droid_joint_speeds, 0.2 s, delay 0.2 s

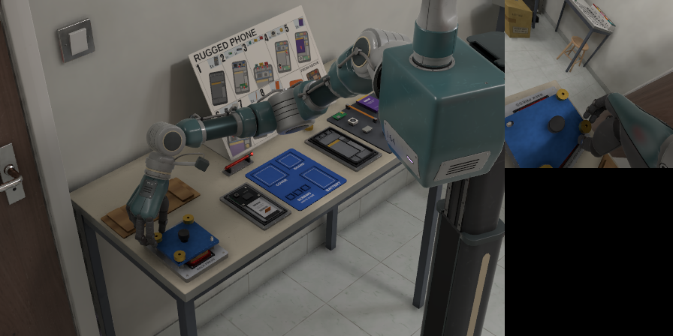R joints 21 41 -17 88 65 -68 -37, 549 -260 53, -1 -2 -100, 71 70 -2, 31, tips 15 24 124, 24 70 126, 6 69 125, -10 40 62, -22 40 57. Torso joints 759. Base. Camera 743 1048 1205, -25 -76 -60, -94 33 -2

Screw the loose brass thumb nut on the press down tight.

[0.77, -0.26, -0.50, -0.98, 0.28, -1.03, -1.90, 0.69, 0.000, 0.000, 0.000, 0.000, 0.000, 0.000, 0.000, 0.000, 0.000, 0.000, -0.001, 0.005, 0.000, 0.000, 0.000, 0.000, 0.000, 0.000, 0.00]
